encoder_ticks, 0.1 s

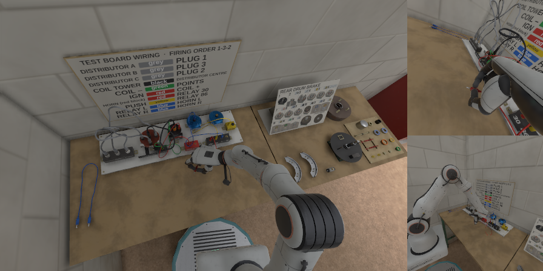R joints 3 32 116 -93 -55 73, 552 157 48, -9 21 -97, 46 87 14, 0, tips 24 52 155, 27 77 158, 9 65 89, -14 62 79, -31 60 72. Torso joints 539. Base. Camera 300 244 989, 42 -14 -89, -9 -99 11
2079,2414,3367,995,1423,2877,0,24,52,155,27,77,158,9,65,89,-14,62,79,-31,60,72,539,0,0,2048

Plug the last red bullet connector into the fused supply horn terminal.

2074,2467,3325,944,1425,3013,0,26,60,151,27,70,154,9,65,89,-14,62,78,-31,60,72,539,0,0,2048
